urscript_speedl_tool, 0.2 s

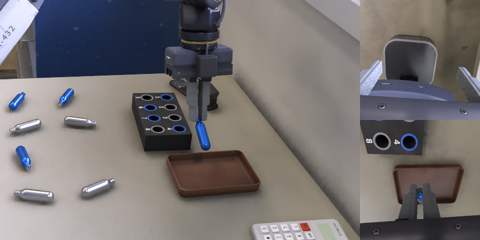R 84 509 904, 9 97 -22, 94 -1 34, 8. L -518 398 846, 0 100 0, 98 0 19, 110. Camera 609, 5 50 86, 99 -10 0

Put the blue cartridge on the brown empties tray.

speedl(in_tool([-0.049, 0.032, 0.076, 0.00, -0.71, -0.04]), a=5) # right
rq_move(254) # right
speedl(in_tool([0.001, 0.000, 0.000, 0.00, 0.00, 0.00]), a=5) # left
rq_move(0) # left
